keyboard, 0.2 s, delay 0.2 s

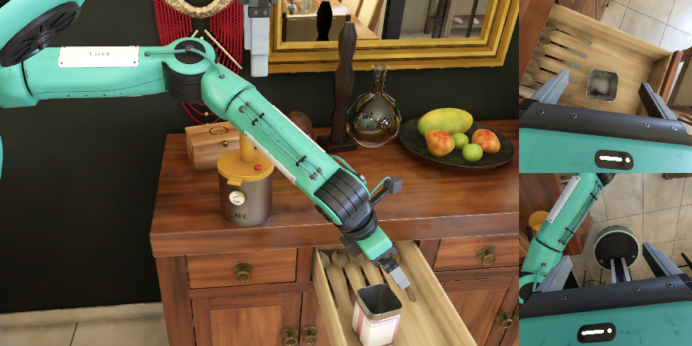R -6 180 607, 0 100 0, 10 0 -100, 110. L 244 596 645, 52 84 17, 30 1 -95, 110. Camera 1489, 0 52 85, 100 0 0

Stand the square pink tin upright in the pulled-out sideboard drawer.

esc
